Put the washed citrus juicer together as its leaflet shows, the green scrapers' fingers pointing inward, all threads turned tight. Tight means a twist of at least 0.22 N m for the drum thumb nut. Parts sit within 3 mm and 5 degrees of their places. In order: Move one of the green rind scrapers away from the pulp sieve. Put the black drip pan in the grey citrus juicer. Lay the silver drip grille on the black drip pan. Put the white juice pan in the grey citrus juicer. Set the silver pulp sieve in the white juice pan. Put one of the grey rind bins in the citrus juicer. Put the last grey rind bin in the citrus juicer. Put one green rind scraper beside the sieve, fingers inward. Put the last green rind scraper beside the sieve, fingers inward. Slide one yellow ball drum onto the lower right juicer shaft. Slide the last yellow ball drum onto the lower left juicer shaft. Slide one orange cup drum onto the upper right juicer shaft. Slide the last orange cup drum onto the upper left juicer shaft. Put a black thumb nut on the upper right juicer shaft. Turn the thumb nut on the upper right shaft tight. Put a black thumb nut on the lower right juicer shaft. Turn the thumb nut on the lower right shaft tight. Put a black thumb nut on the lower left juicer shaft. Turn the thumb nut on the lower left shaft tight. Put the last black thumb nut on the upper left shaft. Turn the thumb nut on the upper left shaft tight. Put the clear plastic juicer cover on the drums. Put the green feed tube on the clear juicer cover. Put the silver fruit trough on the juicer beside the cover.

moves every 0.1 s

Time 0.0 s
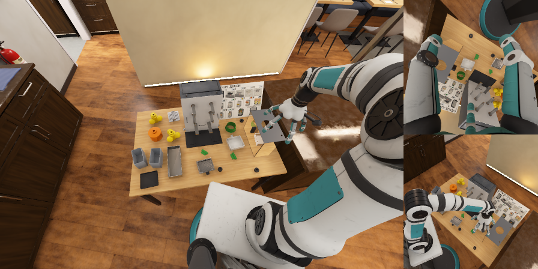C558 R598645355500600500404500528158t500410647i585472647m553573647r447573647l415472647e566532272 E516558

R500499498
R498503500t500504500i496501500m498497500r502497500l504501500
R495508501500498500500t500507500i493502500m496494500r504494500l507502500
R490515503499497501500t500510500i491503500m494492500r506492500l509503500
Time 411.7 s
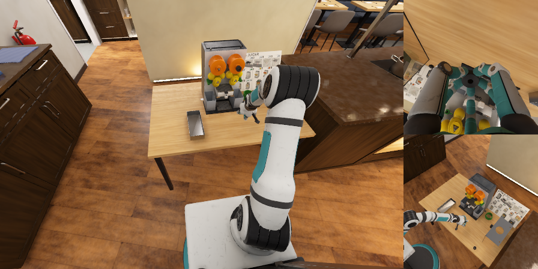C551 R578675439512582556409487538026t500478645i521493645m512517645r488517645l480493645e557555329 E491552

R497485512511480486500
R496485511511480485500
R497485512511482484500
R497486512511483482500
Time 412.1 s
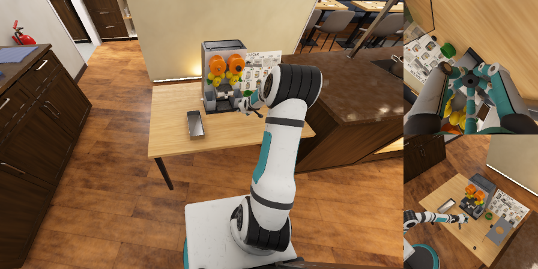C551 R576669445511569572401506510026t500478645i521493645m512516645r488517645l480493645e557554328 E491552

R497484513512481480500
R496484513512482479500
R495485512512483478500
R495486512512484478500t500522486i470507480r515474480
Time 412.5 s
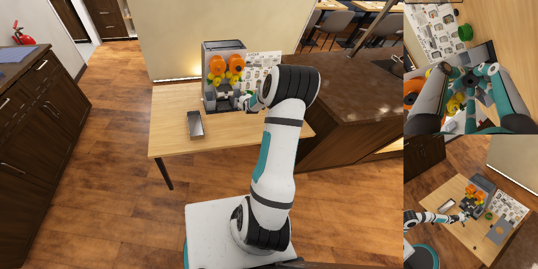C551 R574661451509551586409539487026t500478645i521493645m512516645r488517645l480493645e556555329 E491552

R495486512512485478500
R495486511512485477500
R495487511513486476500
R495488511513488475500
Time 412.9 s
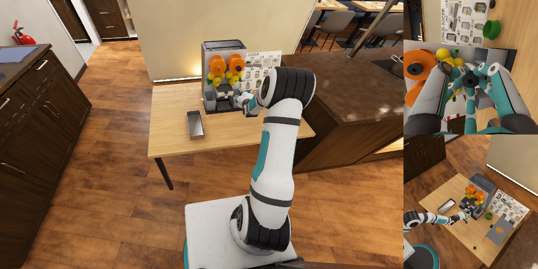C551 R571655457504531595434572479026t500478645i521493645m512517645r488517645l480493645e557558331 E491552

R495489511513488475500
R494490512513488475500
R495491512513489476500
R496492513513490476500
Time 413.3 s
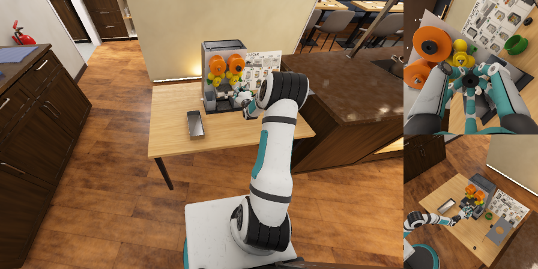C551 R569651462497515599465593485026t500478645i521493645m512517645r488517645l480493645e559563336 E491552

R496493514512491477500
R496495515511492480500
R496497517509493484500
R497498518506496489500i470506480r515474481l529511479
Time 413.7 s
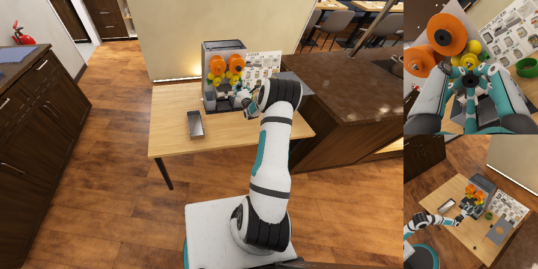C551 R566649470486500599499600500026t500478645i521493645m512517645r488517645l480493645e561571342 E491552

R497498518504498494500
R497498515
R498499511500499499500
R499499506
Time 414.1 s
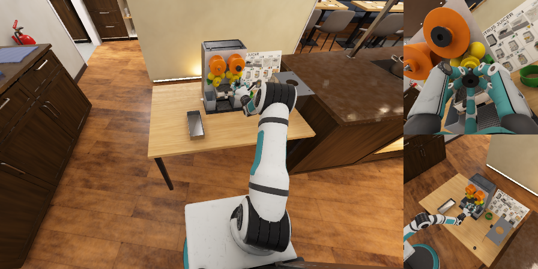C551 R565649477484499599503600502026t500478645i521493645m512516645r488517645l480493645e561576345 E491552

hold
R500499499
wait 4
R500498501
R499498503
